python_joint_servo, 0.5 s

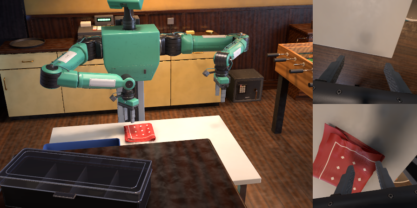R joints 87 27 -103 125 -102 80 -29, 407 -49 77, 4 0 -100, -78 -63 -3, 42. L joints 89 87 -88 125 90 -91 -52, 419 439 174, 1 0 -100, -100 0 -1, 80. Torso joints 636. Base. Camera 2127 -165 954, -90 14 -42, 16 99 -1
right.servo_j([1.525, 0.466, -1.796, 2.180, -1.788, 1.399, -0.505])
right.gripper.move(0.042)
left.servo_j([1.553, 1.522, -1.528, 2.182, 1.577, -1.587, -0.910])
left.gripper.move(0.080)
torso.move(0.636)
base.move(0.000, 0.000, 0.000)

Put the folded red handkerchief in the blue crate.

right.servo_j([1.473, 0.361, -1.770, 2.204, -1.858, 1.464, 0.225])
right.gripper.move(0.046)
left.servo_j([1.555, 1.521, -1.527, 2.182, 1.579, -1.590, -0.909])
torso.move(0.635)
